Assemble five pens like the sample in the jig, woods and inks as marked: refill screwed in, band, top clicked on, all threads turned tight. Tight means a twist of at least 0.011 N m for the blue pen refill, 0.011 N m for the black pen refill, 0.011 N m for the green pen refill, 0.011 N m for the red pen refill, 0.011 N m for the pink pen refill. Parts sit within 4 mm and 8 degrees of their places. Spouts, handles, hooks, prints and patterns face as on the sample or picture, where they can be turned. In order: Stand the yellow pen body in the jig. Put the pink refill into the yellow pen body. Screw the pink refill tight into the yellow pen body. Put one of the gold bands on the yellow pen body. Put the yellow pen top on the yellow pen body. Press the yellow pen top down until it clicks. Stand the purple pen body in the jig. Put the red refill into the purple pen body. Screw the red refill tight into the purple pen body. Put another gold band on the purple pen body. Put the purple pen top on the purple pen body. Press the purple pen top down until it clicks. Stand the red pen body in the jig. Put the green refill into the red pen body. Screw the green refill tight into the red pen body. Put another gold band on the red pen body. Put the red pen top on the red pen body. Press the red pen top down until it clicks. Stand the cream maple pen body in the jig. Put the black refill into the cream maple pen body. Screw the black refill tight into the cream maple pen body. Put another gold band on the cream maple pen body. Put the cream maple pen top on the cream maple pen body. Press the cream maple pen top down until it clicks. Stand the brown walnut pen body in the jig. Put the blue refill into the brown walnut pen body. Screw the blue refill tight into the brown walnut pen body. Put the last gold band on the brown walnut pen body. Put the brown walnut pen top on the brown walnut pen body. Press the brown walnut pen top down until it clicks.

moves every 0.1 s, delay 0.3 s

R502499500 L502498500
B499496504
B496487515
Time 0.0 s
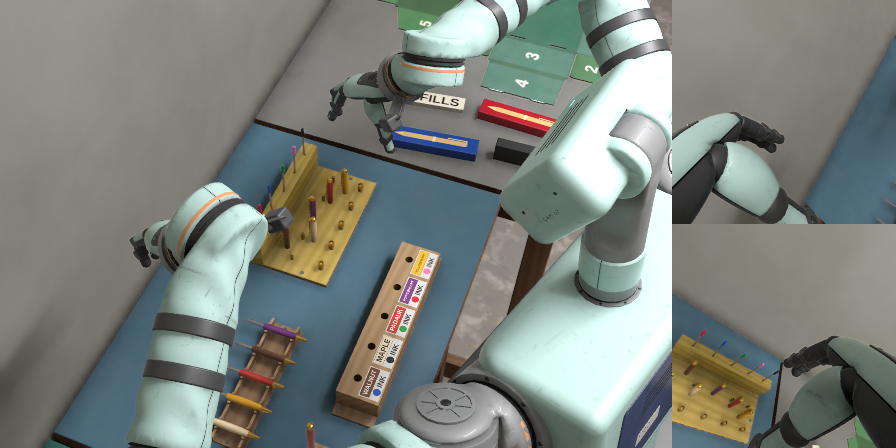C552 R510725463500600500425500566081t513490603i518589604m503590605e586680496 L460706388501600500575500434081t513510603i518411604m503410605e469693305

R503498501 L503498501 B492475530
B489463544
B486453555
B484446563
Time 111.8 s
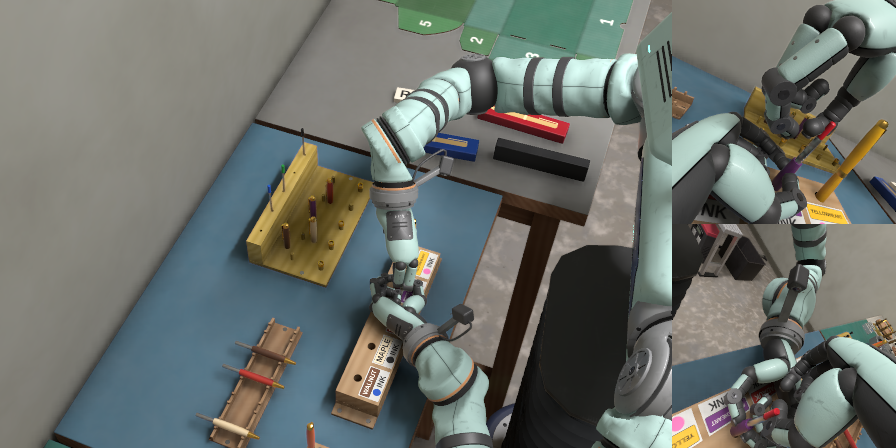C552 R525764430500600500506500400003t513529590i515552592m505536562e557746510 L525774437519522596598499481000t515471590i516453592m505463554e553769318

R496498492t503497501
R501497486t500498500
R507497490t498500500
R511498498
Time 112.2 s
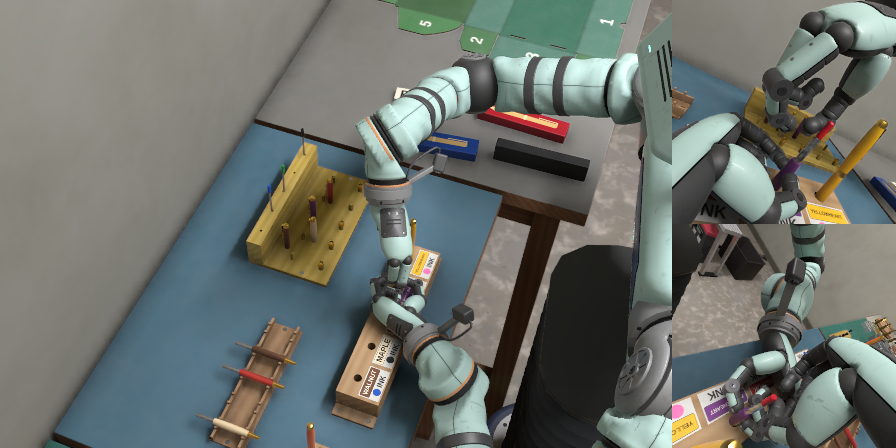C552 R523764431500600500506500400004t516527591i515552592m505536562e557746510 L525774437519522596598499481000t515471590i516453592m505463554e553769318

R508499504
R503499507
R502499508
R502499508t502500500
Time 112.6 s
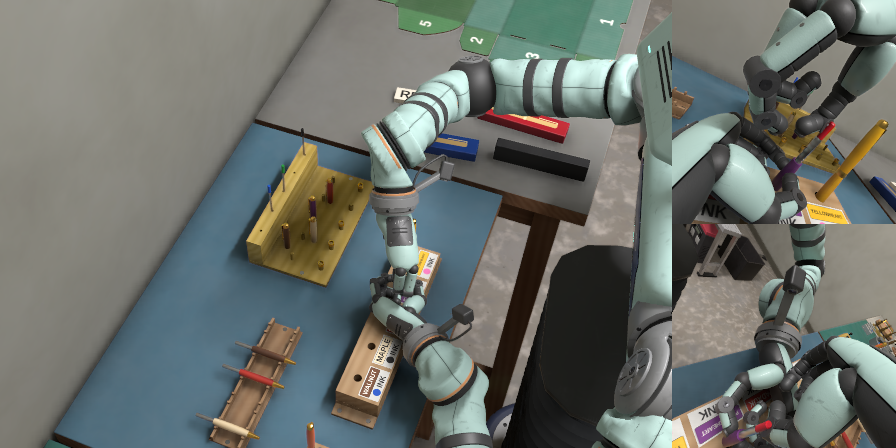C552 R525764427499600500506500400005t513527591i515552592m505536562e556746508 L525774437519522596598499481000t515471590i516453592m505463554e553769318

R501500508t503500500
R501500508t503499500
R497499505t504498501
R493499500t504496502
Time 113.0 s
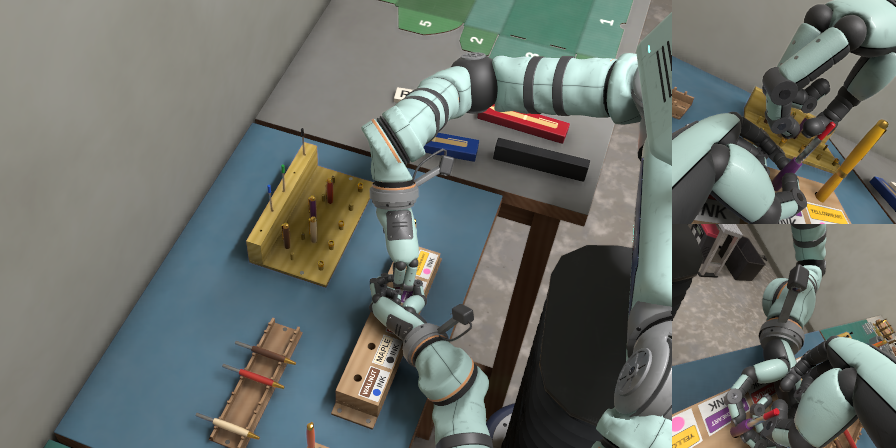C552 R525764430500600500506500400003t513528590i515552592m505536562e557746510 L525774437519522596598499481000t515471590i516453592m505463554e553769318

R496498492
R501497487t500498501
R507497490t498500500
R511498498e502505500
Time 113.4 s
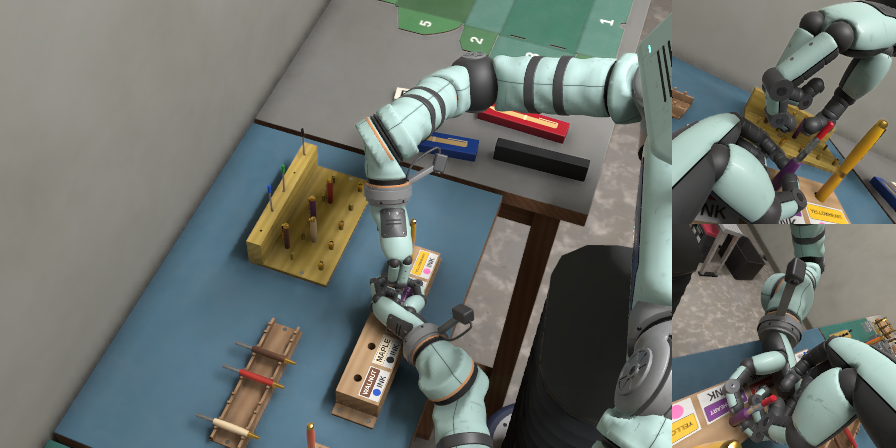C552 R523764430500600500506500400004t516527591i515552592m505536562e557746510 L525774437519522596598499481000t515471590i516453592m505463554e553769318

R508499504
R503499506
R502499507t502500500
R502500509
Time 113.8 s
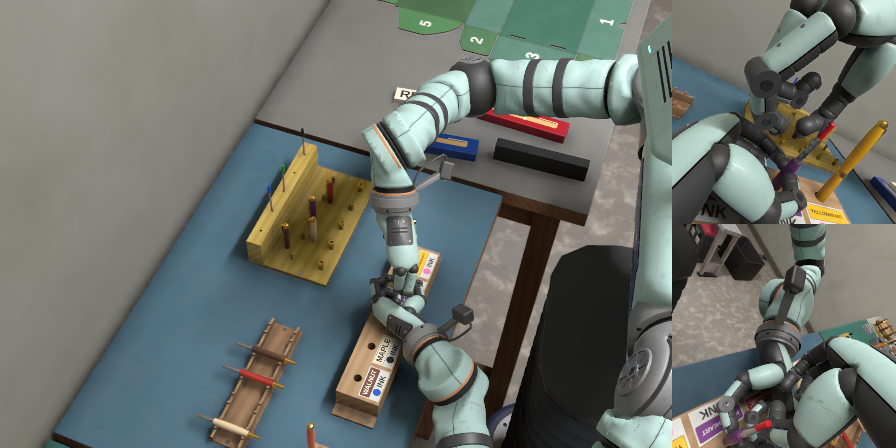C552 R525764427499600500506500400005t513527591i515552592m505536562e556746508 L525774437519522596598499481000t515471590i516453592m505463554e553769318

R501500509t502498500
R500499509t503496501
R496499506t503494502
R492499503t503493503
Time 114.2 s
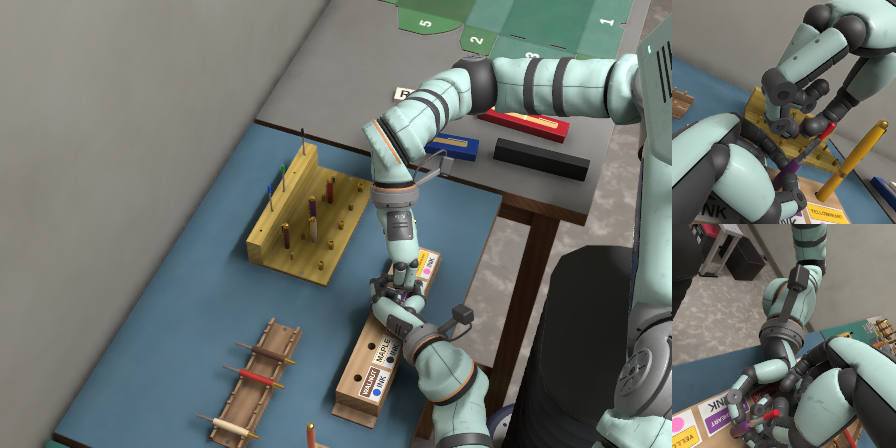C552 R525764430500600500506500400001t513531589i515552592m505536562e557747510 L525774437519522596598499481000t515471590i516453592m505463554e553769318

R494498501t502493502
Rt500498501
Rt498501500
hold
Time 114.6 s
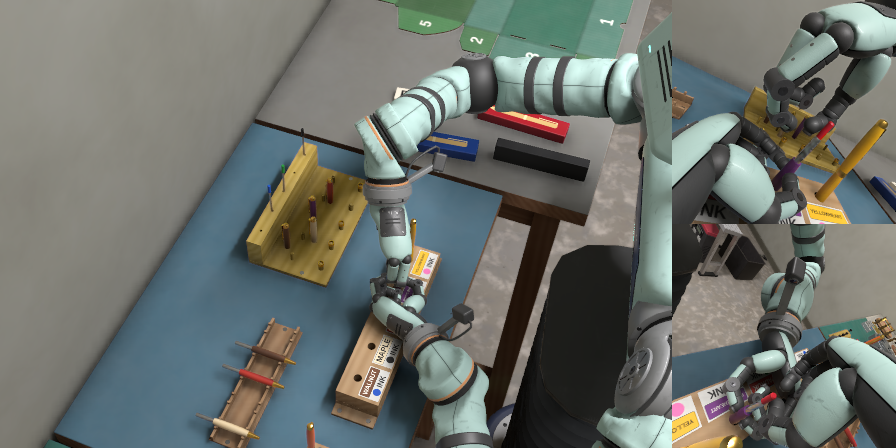C552 R522764431500600500506500400005t516526591i515552592m505536562e557746510 L525774437519522596598499481000t515471590i516453592m505463554e553769318

R502499500
R503498493
R504498486
R508498489
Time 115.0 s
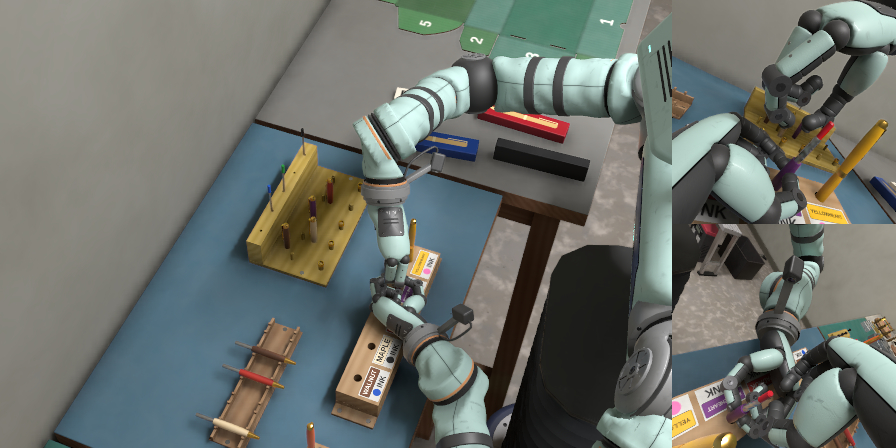C552 R522764431500600500506500400005t515526591i515552592m505536562e556746510 L525774437519522596598499481000t515471590i516453592m505463554e553768318

R511498497
R508498504
R503499507
R502500508t502500500
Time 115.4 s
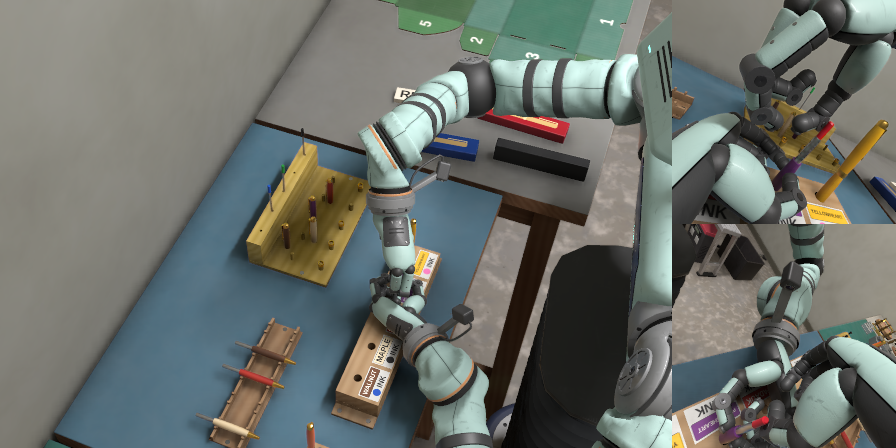C552 R524764427500600500506500400005t514526591i515552592m505536562e555746508 L525774437519522596598499481000t515471590i516453592m505463554e553768318

R502500509t503499500
R501499509
R500499509t503496501
R497500506t503494502
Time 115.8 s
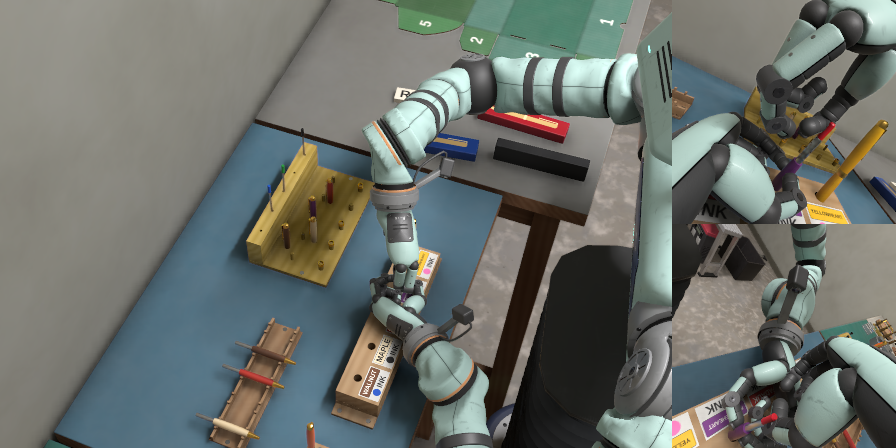C552 R525764429500600500506500400002t513530590i515552592m505536562e556746510 L525774437519522596598499481000t515471590i516453592m505463554e553769318

R493499502t503492503
R496498493t502492503
R501497486t500497501
R507497490t498501500
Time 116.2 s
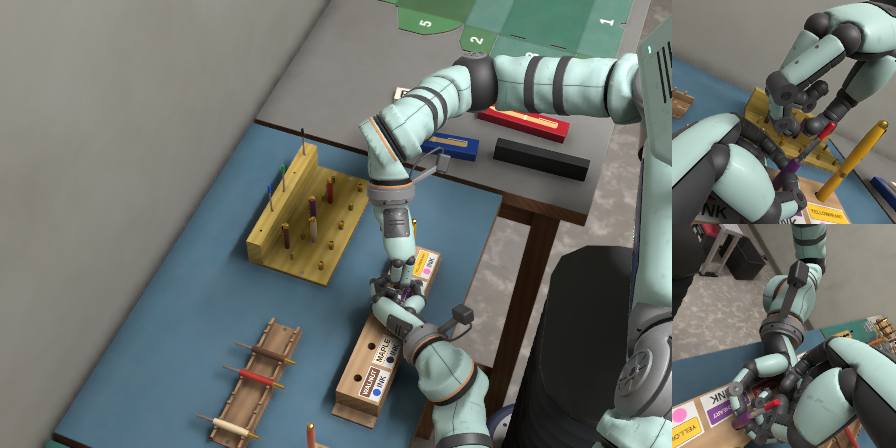C552 R524764431500600500506500400002t515530589i515552592m505536562e557746511 L525774437519522596598499481000t515471590i516453592m505463554e553769319

R511498498
R508499504
R503499506t501502499
R501499507e503505503
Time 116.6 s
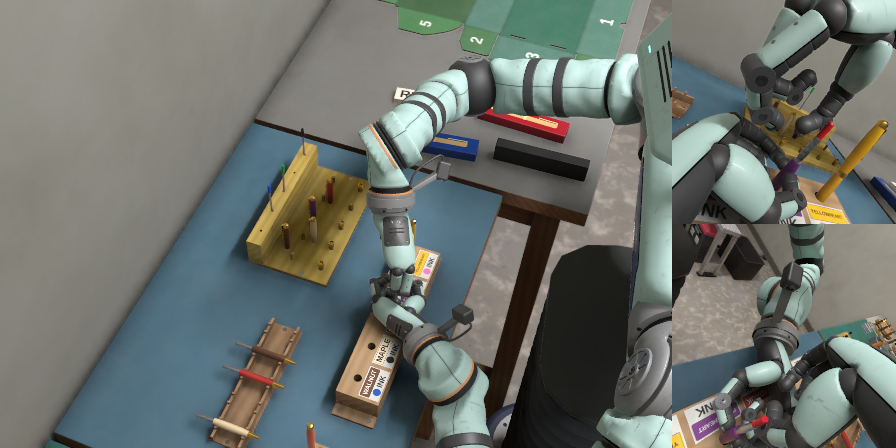C552 R524764427500600500506500400006t515525591i515552592m505536562e555745508 L525774437519522596598499481000t515471590i516453592m505463554e553768318

R501500508
R502500509t502499500
R501499509t502497501
R496499506t503495502
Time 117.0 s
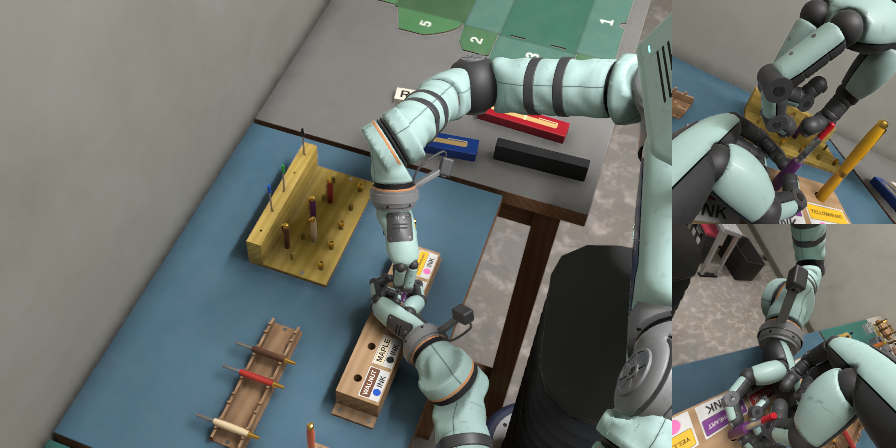C552 R525764429500600500506500400002t513529589i515552592m505536562e556746510 L525774437519522596598499481000t515471590i516453592m505463554e553769318

R492499503t503493503
R494498501t502494503
Rt499498501
Rt498500500
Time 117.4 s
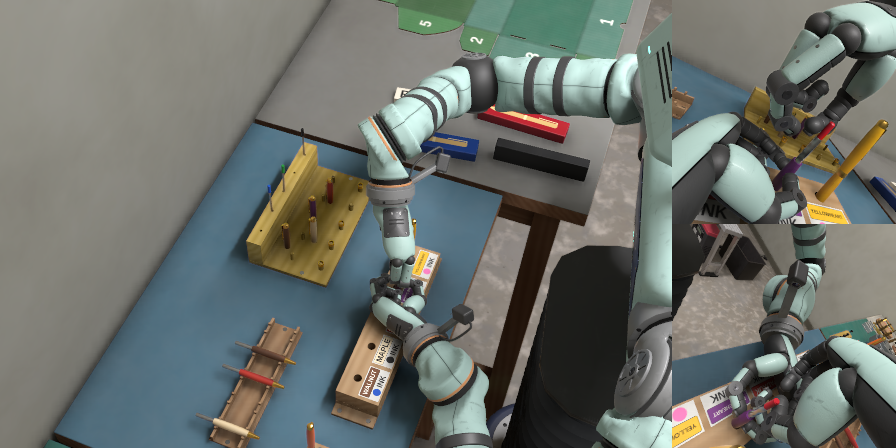C552 R523764431500600500506500400002t515529589i515552592m505536562e557746511 L525774437519522596598499481000t515471590i516453592m505463554e553769319

Rt498501499
R502499502
R504498507499500501500t500501500
R506497512499500502500
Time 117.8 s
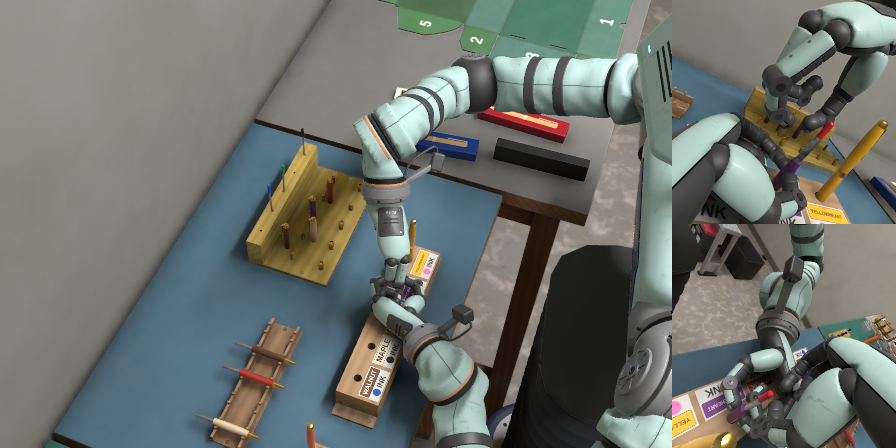C552 R522764431500600500506500400006t515526591i515552592m505536562e556746510 L525774437519522596598499481000t515471590i516453592m505463554e553769318

R508496510498500506500
R509496505497500509500
R507497501498500506500
hold
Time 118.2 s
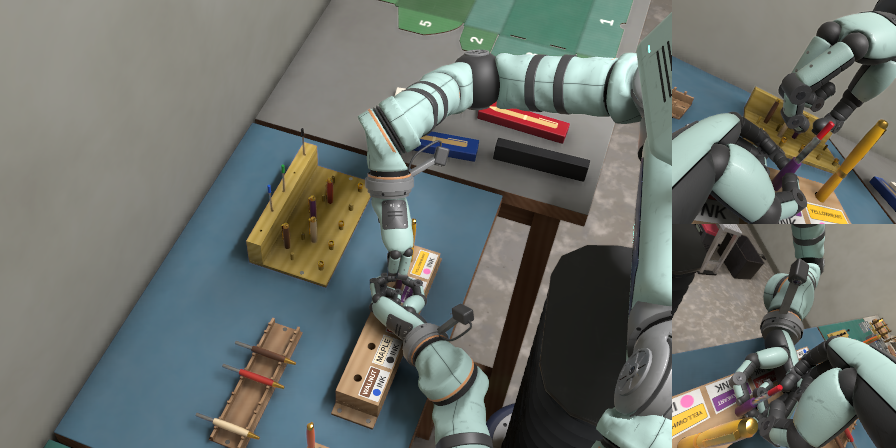C552 R523763434497600499506499400005t514527591i515552592m505536562e558747513 L525774437519522596598499481000t515471590i516453592m505463554e553769318

R501499500
hold
Rt500502500i500496500
Rt500504500i501494500
Rt500504500 Lt500496498
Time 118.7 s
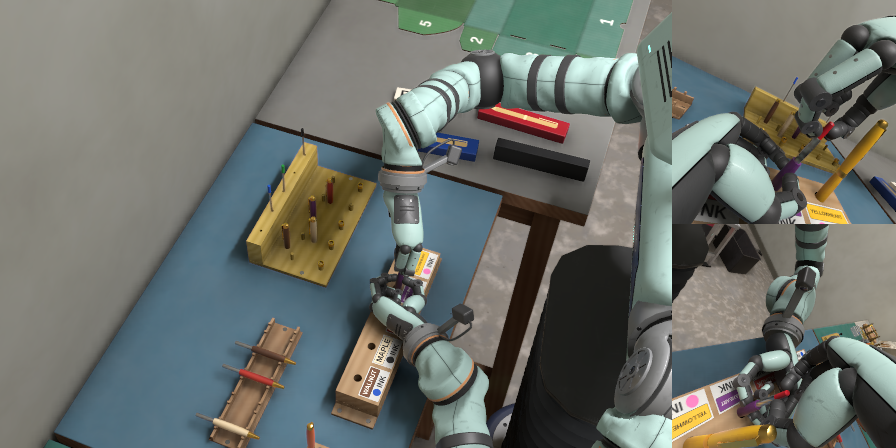C552 R525763435490599496506497400004t515527591i515552592m505536562e561749516 L525774437519522596598499481000t515471590i516453592m505463554e553769318

R501499500t500504500i501494499
Rt500503500i501495499
Rt500498499i500499499
Rt501504496i501494496m500501499
